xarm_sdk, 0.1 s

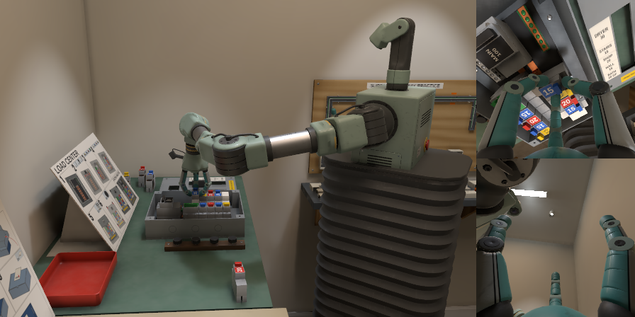R 205 -203 345, -1 15 99, 90 -43 7, 142, tips 0 -82 147, 71 41 147, -71 41 147. L 582 280 96, 11 -13 -99, 59 -79 17, 25, tips 0 20 146, 19 -10 147, -17 -10 146. Base. Camera -260 1302 604, 52 -80 -29, -84 -55 1
right.set_servo_cartesian([204.9, -202.7, 345.0, 4.3, -7.7, -116.2])
right.set_gripper_position(850)
right.move_thumb(0.0, -81.9, 146.6)
right.move_index(70.8, 40.9, 146.7)
right.move_middle(-70.8, 40.9, 146.7)
left.set_servo_cartesian([582.2, 280.0, 95.7, 170.5, -0.4, 37.0])
left.set_gripper_position(148)
left.move_thumb(0.0, 19.8, 145.8)
left.move_index(18.7, -10.2, 146.5)
left.move_middle(-17.5, -10.0, 145.9)
base.move(0.0, 0.0, 0.0)

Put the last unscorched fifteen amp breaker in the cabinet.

right.set_servo_cartesian([204.8, -202.8, 345.0, 4.3, -7.7, -116.2])
right.move_thumb(0.0, -81.8, 146.7)
right.move_index(70.7, 40.8, 146.8)
right.move_middle(-70.7, 40.8, 146.8)
left.set_servo_cartesian([581.6, 279.8, 95.2, 170.5, -0.4, 37.0])
left.set_gripper_position(173)
left.move_thumb(0.0, 22.6, 145.6)
left.move_index(20.1, -11.0, 146.3)
left.move_middle(-18.7, -10.8, 145.7)
base.move(0.2, 0.0, 0.0)
